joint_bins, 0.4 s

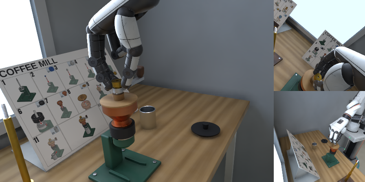R joints -30 1 117 -33 33 30, 559 258 1027, 0 0 -100, 98 18 0, 13, tips 20 50 175, 36 85 178, 8 85 178, -14 61 80, -31 59 72. Torso joints 507. Base. Camera 230 577 1168, 62 -70 -35, -77 -64 -8

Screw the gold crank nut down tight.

125 129 127 115 135 145 1 128 128 128 128 128 128 128 128 128 128 128 128 128 128 128 128 128 128 128
